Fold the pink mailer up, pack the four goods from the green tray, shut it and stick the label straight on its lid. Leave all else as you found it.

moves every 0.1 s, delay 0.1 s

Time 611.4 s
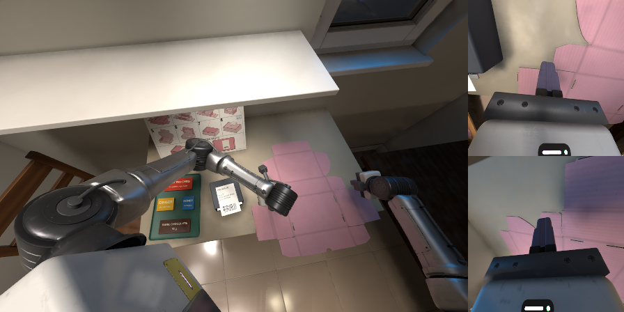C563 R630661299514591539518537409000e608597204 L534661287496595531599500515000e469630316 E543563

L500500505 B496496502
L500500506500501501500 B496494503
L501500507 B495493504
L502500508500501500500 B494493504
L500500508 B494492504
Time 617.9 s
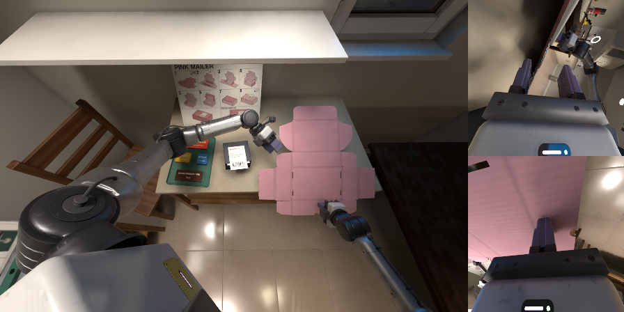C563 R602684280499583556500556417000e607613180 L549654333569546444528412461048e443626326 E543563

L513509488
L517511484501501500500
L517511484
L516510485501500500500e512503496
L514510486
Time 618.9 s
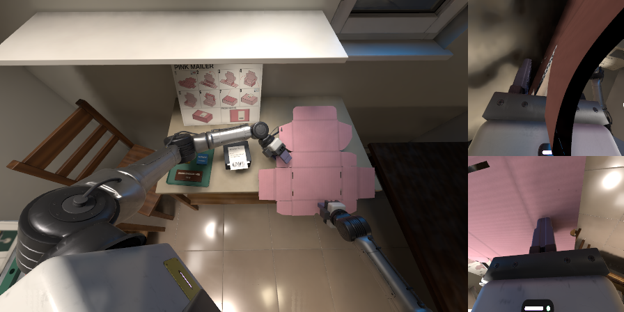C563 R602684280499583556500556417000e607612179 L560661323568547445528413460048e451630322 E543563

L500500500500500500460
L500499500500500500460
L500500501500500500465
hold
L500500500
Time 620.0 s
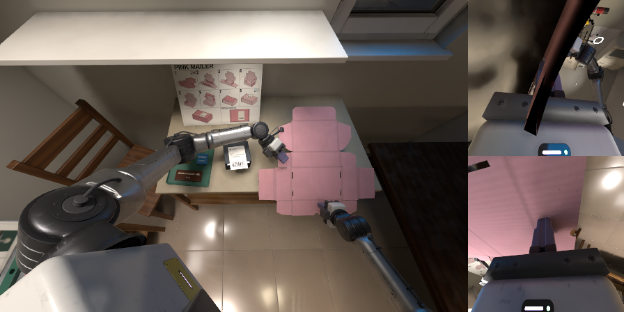C563 R602684280499583556501556417000e607612179 L560661323569547444527412460002e451630322 E543563

R497474497503500500500 L500508503507499503500
R495471503506500500500 L501509503508499502500
R493476511509500500500 L501509502508500502500
R490481519511500500500 L500509502509500501500
R490484524512500500500 L499509501509500499500
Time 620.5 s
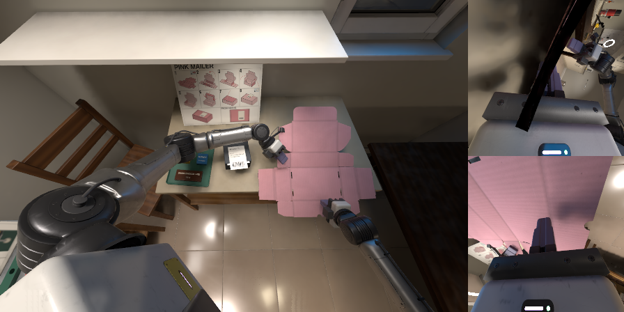C563 R599672282499577564501564423000e608610176 L560664324568554450530418451002e451629323 E543563

R490489527510500500500 L499509501509501499500
R491495529507500500500 L500509501510501499500
R492499533505500500500 L500507500510502499500
R493504533 L500505500509502499500
R495510522 L500505499509502499500
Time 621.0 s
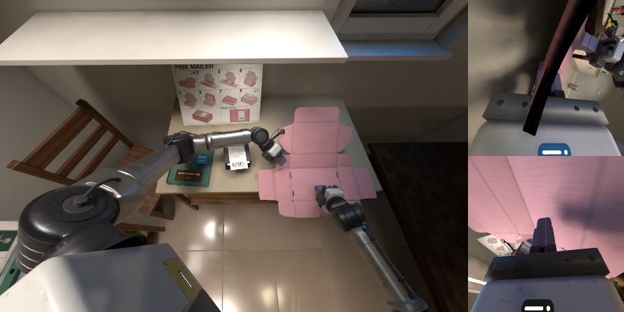C563 R594669298499567574501574433000e605615184 L560668324569559458526425439003e450630322 E543563

R498515508 L500505499509502498500
R500518500 L500505499509502498500
R500516499 L500504498510502498500
R500510500 L500502497515503498500
L500500496521504498500
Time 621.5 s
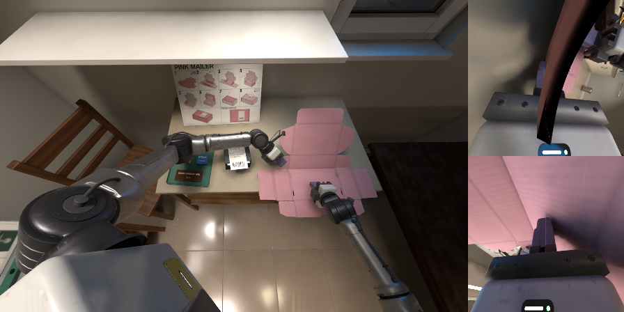C563 R594675302499567574501574433000e602619190 L560670324570563465521436426002e449630322 E543563

R500505500 L500498495524505498500
L500498495524506498500
L500499496523507498500
L500499496522508498500
L500500496522509499500
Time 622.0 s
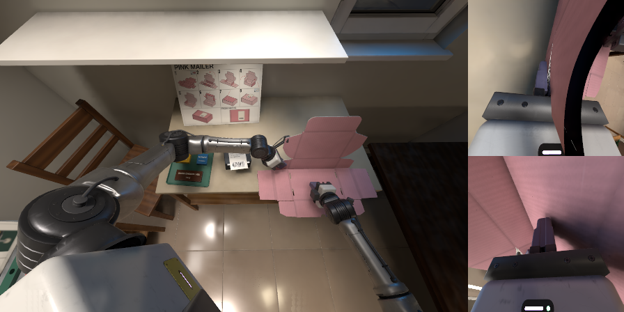C563 R594675302499567575501575433000e601619190 L560670322571570487511471405003e446628324 E543563

L500500496523510499500
L500500497523511500500
L500500497522510501500
L500500496522508501500
L500501495523507502500
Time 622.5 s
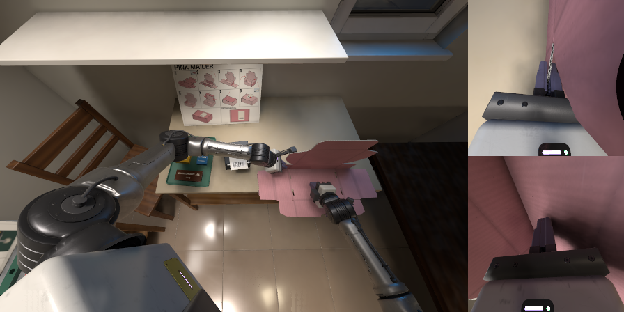C563 R594675302499567575501575433000e601619190 L560670320571571504494512401003e446628324 E543563

L500501495524506502500e504502498
L499501495524505502500
L499502495524504502500
L499503494524503502500
L499503494524502502500
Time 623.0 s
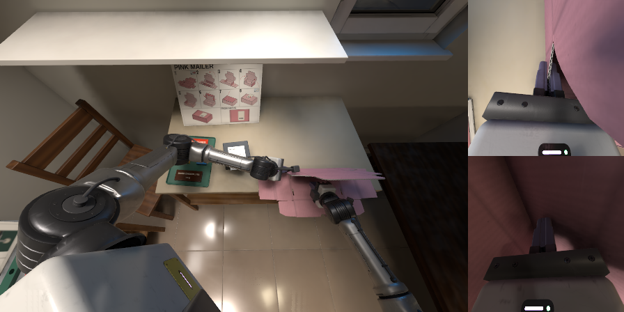C563 R594675302499567575501575433000e601619190 L560670317570566529485553416003e448631322 E543563

L499503494522501501500
L499502496514501500500
L499501499503501500500
L499499502488500500500
L499498505476499499500
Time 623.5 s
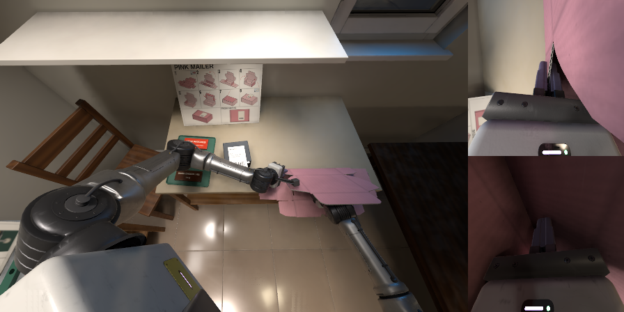C563 R594675302499567575501575433000e601619190 L560671316569559542484570430003e450635318 E543563

L499498507470498498500
L499498507468496497500
L499499506468493497500
L499500506468491498500
L499501505468488499500e497495504
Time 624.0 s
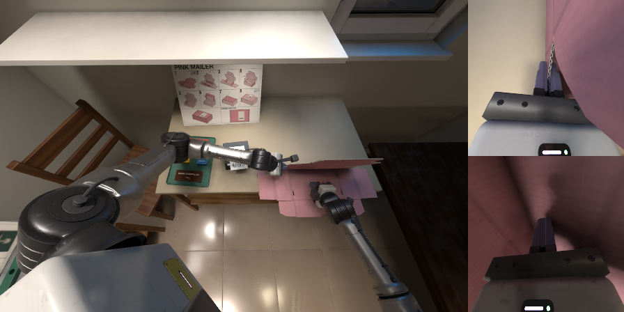C563 R594675302499566575501575434000e601619190 L560669319571570509492521403003e447629323 E543563

R500503499 L499501504470486500540e499498502
R500495499 L499501502472486502540
R501488499497500500540 L499501502474486503540
R505489502485500501540 L500501502478487504540
R511497504470500501540 L502499503481488505540
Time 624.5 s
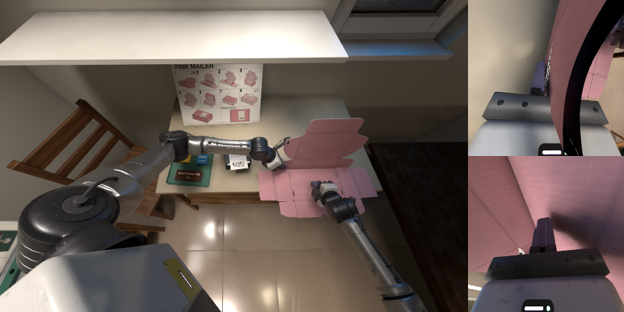C563 R594673302499570572500572430000e603617190 L560670321570570489516469406014e446628324 E543563

R515500507463499502540 L502498504486490505532
R514500506462498502540 L501499503490492504500
R511500503463499502540 L499500500494495502500
R510500502465499502540
R507504502476499502540 L500500500
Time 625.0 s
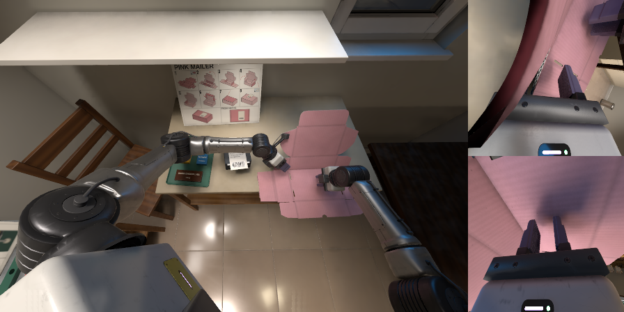C563 R601673304496599515500515401031e600602216 L560669322568572484532452418050e448629323 E543563

R502511501
R501516498497500499500
R500515497
R499509500
hold
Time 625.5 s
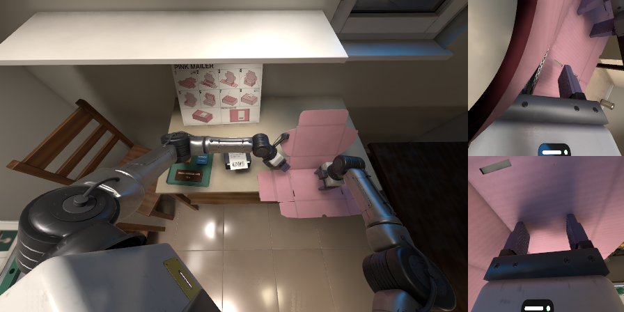C563 R602677305495600500501500400066e590603229 L560669322568572484531452418050e448630323 E543563

hold
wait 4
L498500500
hold
hold
hold
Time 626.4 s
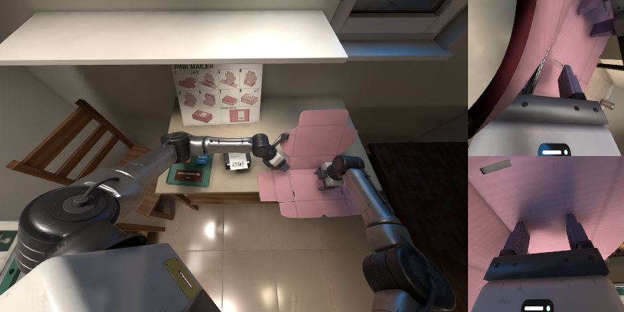C563 R602677305496600500501500400066e590603229 L560669322568572484531452418050e447630323 E543563

L498494489503501504500
L497489478506502507500
L497487473508502508500
L498488474508503508500
L504491477508504509500
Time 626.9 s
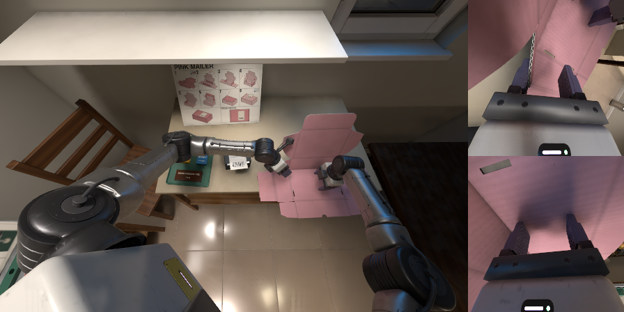C563 R602677305496600500501500400066e590603229 L559665313560579489533463413051e449629323 E543563

L512494482510506510500
L520497485511507511500
L525498489511507512500
L527502494510507512500
L527505500510507511500
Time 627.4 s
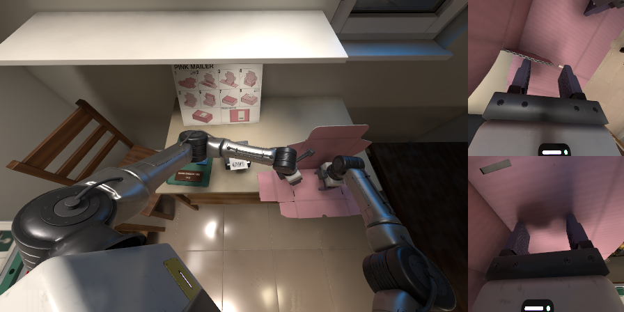C563 R602677305496600500501500400066e590603229 L568663305543590499528486405050e465625322 E543563

L524510507509506509500
L522513512507504507500
L517516517504502504500
L512513515502501502460
L499494493501499500460e501496501
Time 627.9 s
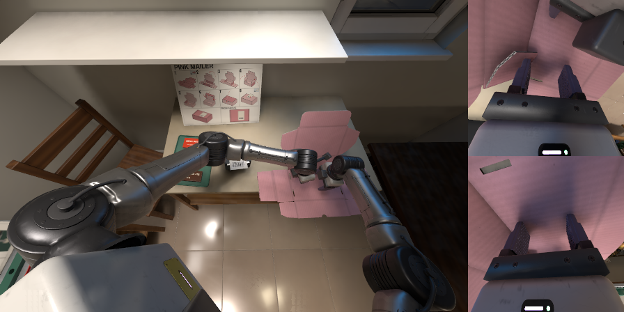C563 R602677305496600500501500400066e590603229 L579670310531595508522501402050e483620317 E543563

L488475467502497497460
L483474451506493494460
L483484445509488492461
L486493441511484489500
L488501441513483488500
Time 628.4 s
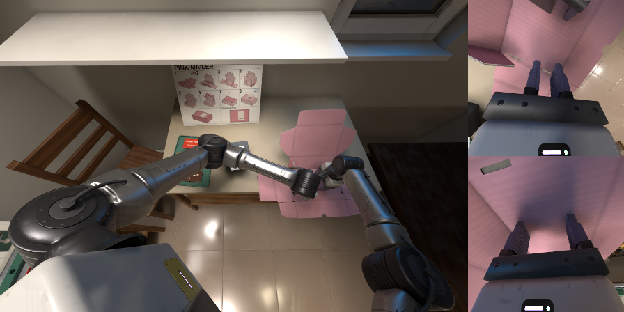C563 R602677305496600500501500400066e590603229 L574661290538590522535508407017e482623315 E543563

L489512442514482488500e515525462
L489521445516482489500
L490529451517483491500
L492534459515485492500
L496537475512489494500
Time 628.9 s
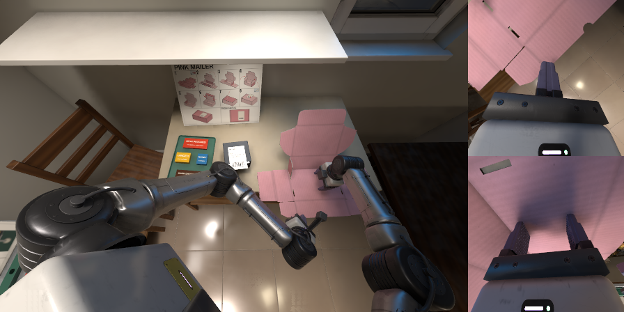C563 R602677305496600500501500400066e590603229 L569670262541571558565522427000e489636294 E543563

L501537494509492496500e505509473
L509530517505495498500e504501492
L515520531502498499500e503496505
L510509525
L503503510
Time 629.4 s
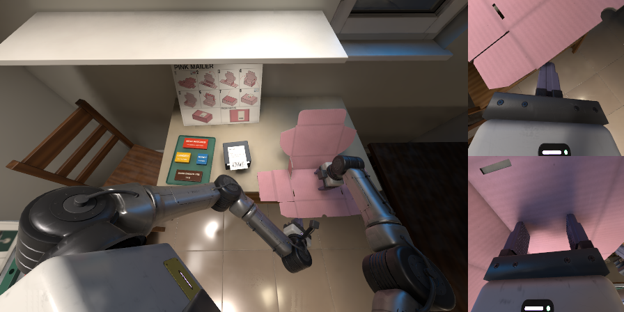C563 R603677305496600500501500400066e590603229 L573685265538561570574526438000e492639282 E543563

R498509497
hold
L499498501
L499486503500502500500
L499472506
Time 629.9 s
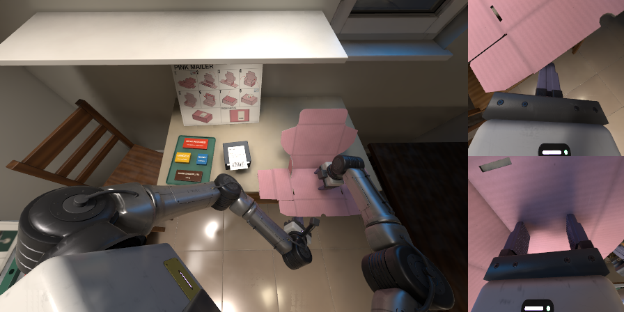C563 R603677305496600500501500400066e590603229 L573685266538561570573526437000e492639283 E543563

L499466513500502500500
L499468519e499487524
L499473526
L500479531
L502485535
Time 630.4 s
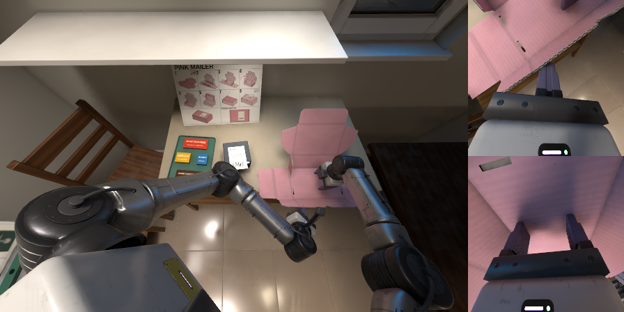C563 R603677305496600500500500400066e590603229 L572670274540561568572525435000e491634293 E543563

L503491532
L499499507
L492507479500500500500e501506491
L486515466499500501500e501510485
L483517469498501502500
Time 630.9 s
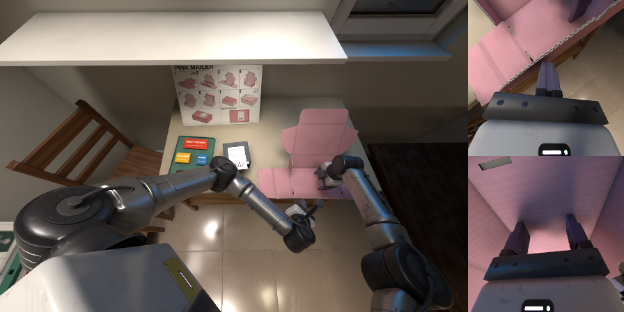C563 R602677305496600500500500400065e590603229 L571669278540561568572525435000e489633298 E543563

L482514478496503504500
L482511485494504507500
L482509492492505509500
L482507495490506510500
L482505498489507510500
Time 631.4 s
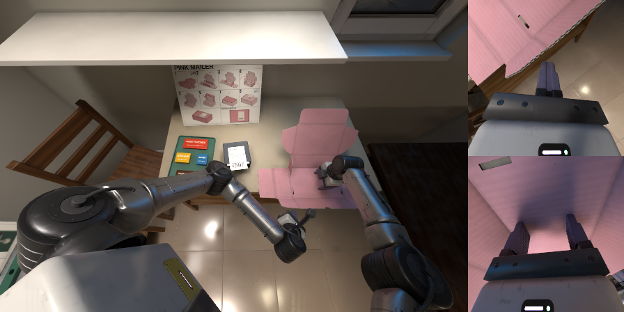C563 R603677305496600500500500400065e590603229 L562675269537571559564526428000e485638296 E543563

L483504499490507510500e489498514
L489503499494504507500
hold
L499500498
hold
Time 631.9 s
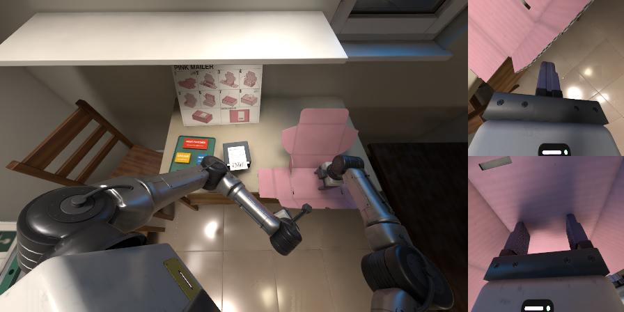C563 R603677305496600500500500400065e590603229 L557676269532582548556525421000e480637300 E543563

hold
hold
L499501498
L499502498
hold
L499501498
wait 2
L491496509500502500500
